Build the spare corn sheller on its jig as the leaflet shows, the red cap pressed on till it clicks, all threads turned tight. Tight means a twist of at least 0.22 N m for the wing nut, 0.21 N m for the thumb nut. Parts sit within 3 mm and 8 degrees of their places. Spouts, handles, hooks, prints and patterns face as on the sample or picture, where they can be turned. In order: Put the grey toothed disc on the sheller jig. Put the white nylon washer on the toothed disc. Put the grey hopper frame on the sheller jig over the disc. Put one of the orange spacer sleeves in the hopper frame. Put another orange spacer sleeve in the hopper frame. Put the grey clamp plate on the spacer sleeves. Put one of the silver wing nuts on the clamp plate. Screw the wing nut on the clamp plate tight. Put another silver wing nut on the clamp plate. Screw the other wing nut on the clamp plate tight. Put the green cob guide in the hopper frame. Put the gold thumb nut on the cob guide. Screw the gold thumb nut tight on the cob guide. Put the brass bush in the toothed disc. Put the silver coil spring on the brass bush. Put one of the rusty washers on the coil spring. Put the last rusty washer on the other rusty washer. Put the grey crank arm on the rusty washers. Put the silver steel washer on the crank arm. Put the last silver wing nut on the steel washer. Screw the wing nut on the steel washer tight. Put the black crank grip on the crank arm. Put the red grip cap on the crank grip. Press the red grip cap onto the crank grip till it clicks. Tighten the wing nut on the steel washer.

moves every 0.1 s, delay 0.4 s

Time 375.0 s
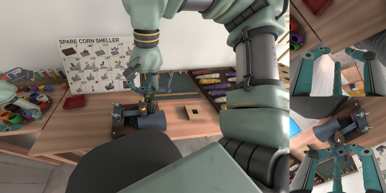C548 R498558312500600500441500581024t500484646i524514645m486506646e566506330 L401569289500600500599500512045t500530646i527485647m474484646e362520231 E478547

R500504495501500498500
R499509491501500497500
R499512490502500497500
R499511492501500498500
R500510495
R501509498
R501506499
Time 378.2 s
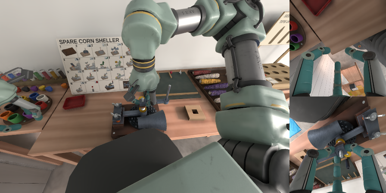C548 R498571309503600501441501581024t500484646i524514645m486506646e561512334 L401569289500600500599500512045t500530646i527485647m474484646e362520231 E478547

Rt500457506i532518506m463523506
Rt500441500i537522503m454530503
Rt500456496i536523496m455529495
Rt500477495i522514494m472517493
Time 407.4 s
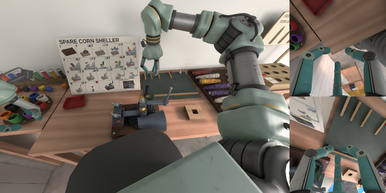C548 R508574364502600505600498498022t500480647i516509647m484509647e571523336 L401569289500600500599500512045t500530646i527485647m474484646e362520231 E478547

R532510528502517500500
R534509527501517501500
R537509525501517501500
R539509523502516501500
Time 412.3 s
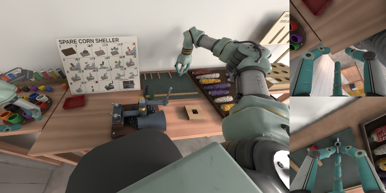C548 R562599400505600507567502426013t500486647i512507647m487507646e590541332 L401569289500600500599500512045t500530646i527485647m474484646e362520231 E478547

Rt500499499m504498500
Rm504497500
Rt500506498i493495496m504497497
Rt500510496i488493493m508495494
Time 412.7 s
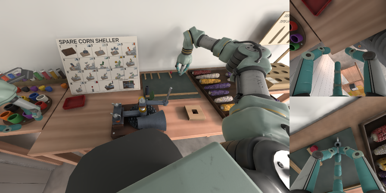C548 R562599400505600507567502426004t500491647i509506648m491505646e590541332 L401569289500600500599500512045t500530646i527485647m474484646e362520231 E478547

hold
Ri489493494
hold
hold
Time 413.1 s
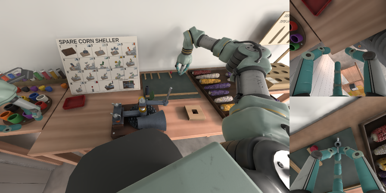C548 R562599400505600507567502426002t500490646i509505647m494503647e590541332 L401569289500600500599500512045t500530646i527485647m474484646e362520231 E478547

hold
hold
hold
hold
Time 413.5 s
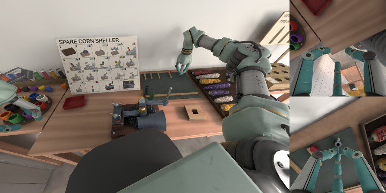C548 R562599400505600507567502426000t500492646i507505647m495503646e590541332 L401569289500600500599500512045t500530646i527485647m474484646e362520231 E478547

hold
R499489497500499500500
R497479494500495500500
R488471484499483499500
R479470472498469499500
R469472460496455499500t500508496i490492493m507497496
R465474453496447499500
R462475450495443499500
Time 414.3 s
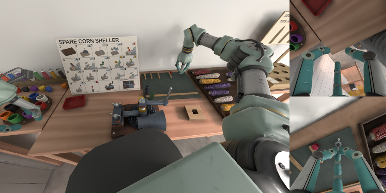C548 R562597399504600507568502427000t500492646i507505647m495503646e590540331 L401569289500600500599500512045t500530646i527485647m474484646e362520231 E478547

R462475448495442499500t500510495i488491492m508496495
R461475449496442499500t500511494i487490491m509495494
R461475448496441500500t500512494i486490491m510495494
R461475449497441500500i486490490
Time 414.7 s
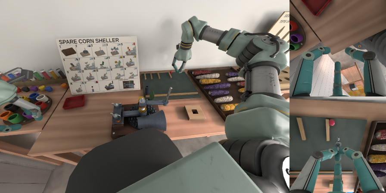C548 R552587386503600505595499470000t500492646i507505647m495503646e594534329 L401569289500600500599500512045t500530646i527485647m474484646e362520231 E478547

R461475448496441501500
R461475448497441501500i486489490
R461475448496441502500
R461475449497441502500
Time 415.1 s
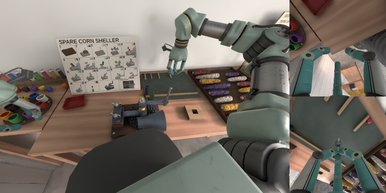C548 R539579369501600502593498537000t500493646i507505647m495503645e595528326 L401569289500600500599500512045t500530646i527485647m474484646e362520231 E478547

R461475449497442503500
R461476449498442503500
R461475449498441504500
R462475449498441504500
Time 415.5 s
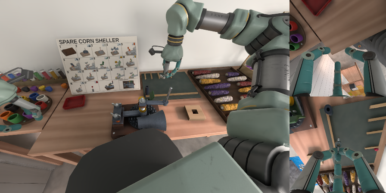C548 R525571352500600499548501588000t500493646i507506647m495503646e591521326 L401569289500600500599500512045t500530646i527485647m474484646e362520231 E478547

R462476449498442504500t499510494i488489491m508496495
R464477452498445504500t499511493i486489490m509495494
R468480456498450504500
R477490468498464503500t499510494i487489491m508496495
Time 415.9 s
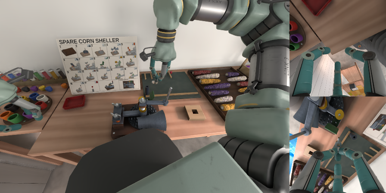C548 R514564337498600497490503599000t500493646i507506647m495503646e584515328 L401569289500600500599500512045t500530646i527485647m474484646e362520231 E478547

R487501480499478503500t499508496i490491493m505498497
R495506491499490502500t499508496
Rt499508496m505497497
Rt499509496
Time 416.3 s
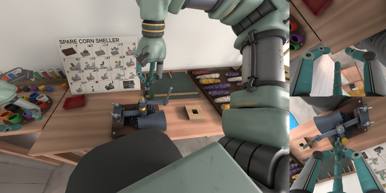C548 R500556319497600493427503568000t500493646i507506647m495503645e572508329 L401569289500600500599500512045t500530646i527485647m474484646e362520231 E478547

hold
hold
hold
hold
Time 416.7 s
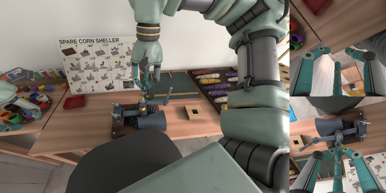C548 R498557316497600492418502558000t500493646i507506647m495504646e569508330 L401569289500600500599500512045t500530646i527485647m474484646e362520231 E478547

hold
hold
R501499500
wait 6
R498504496499500499500
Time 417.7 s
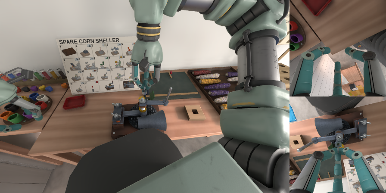C548 R498557316496600491418502558000t500493647i507506647m495504646e569508330 L401569289500600500599500512045t500530646i527485647m474484646e362520231 E478547

R495508493498500498500
R495511492
R496510494498500499500
R499509497
R500508498
R501506499
hold
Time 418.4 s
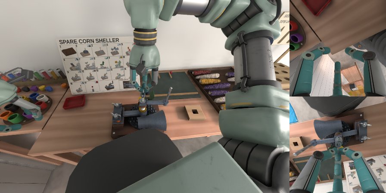C548 R496560315498599490418505558000t500493647i507506647m495504646e567509331 L401569289500600500599500512045t500530646i527485647m474484646e362520231 E478547

hold
hold
hold
R501502499
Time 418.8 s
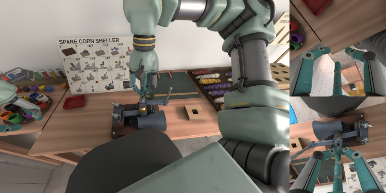C548 R496563314498599489419505558000t500493647i507506647m495504646e566511332 L401569289500600500599500512045t500530646i527485647m474484646e362520231 E478547

R501505499
R501505499
hold
R501500499
Rt499510494i488490491m507497496
Rt499511493i487489490m508496495
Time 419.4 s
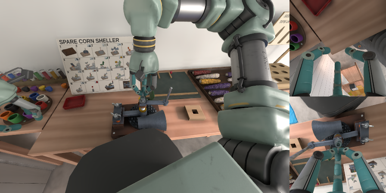C548 R496564314498599489419505558000t500493647i507506647m495504646e566512333 L401569289500600500599500512045t500530646i527485647m474484646e362520231 E478547

Rt499512493i486488490m509495495
R502499498504508499500t500506497i493494496m505498498
R503499496509521497500t500500501i500500501m499500500
R505498494512534496500t500498500i501501500m498501500
R506499493508542496500t500497500i502501500m497501500
R506499492504546498500t500496500i503501499m497501500
R505500492501548500500t500492500i507501499m493503500
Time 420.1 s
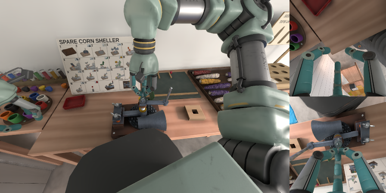C548 R496564314498599489419505559000t500493646i507506647m495504646e566512333 L401569289500600500599500512045t500530646i527485647m474484646e362520231 E478547

R503500492500549500500t500491500i508501498m492504500
R501501492500549500500i507500498
R500501492500553500500i505499499
R500501492500560500500i501499500m498501501
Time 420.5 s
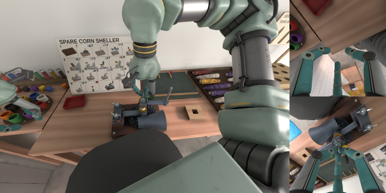C548 R498564313501600500452500588007t500490646i510510648m492505646e565509332 L401569289500600500599500512045t500530646i527485647m474484646e362520231 E478547

R500500493500567501500i498499501
R500500493500571501500
R499500494500572500500t500502499i497500499m503498498
R498500494500572500500t500506498i494498497m508495497
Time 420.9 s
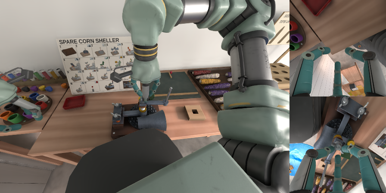C548 R498565310501600500507500600023t500481646i518510646m485509646e564510332 L401569289500600500599500512045t500530646i527485647m474484646e362520231 E478547

R497499495500572500500t500504498i496499497m505497497
R497499496500572500500t500503499i498499499m502499499
R497499497500572500500
R496499498500572500500
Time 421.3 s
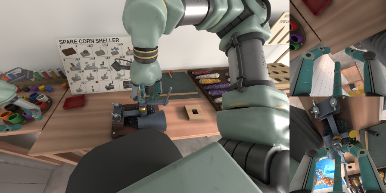C548 R498565308500600500576500566023t500481646i518509647m484509646e563511333 L401569289500600500599500512045t500530646i527485647m474484646e362520231 E478547

R496499499500573500500
R496499500500573500500
R497499501500573500500
R497499502500572500500
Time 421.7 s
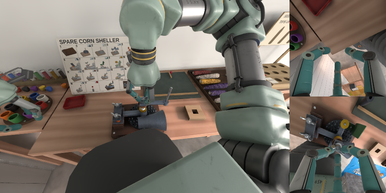C548 R496565307500600500599500489017t500483646i517509646m489506644e561512334 L401569289500600500599500512045t500530646i527485647m474484646e362520231 E478547

R498499503500572500500m499500501
R499499504500572500500i499499500
R500499505500572500500
R501499505500572500500t500501500i500499500m499501501e501503501
